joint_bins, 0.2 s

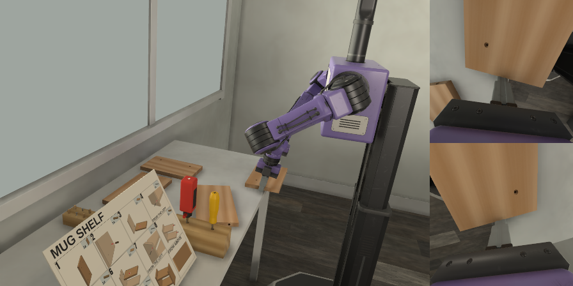R joints 43 74 82 126 13 66 -31, 303 -282 780, 17 -3 -98, 98 -6 17, 0. L joints 59 17 69 104 16 89 -17, 318 -5 779, 17 1 -99, -98 6 -17, 0. Torso joints 846. Base. Camera 191 1368 1458, 23 -91 -34, -96 -27 7

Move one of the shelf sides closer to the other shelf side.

128 127 128 126 129 127 128 0 127 127 129 126 128 128 127 0 128 128 128 128
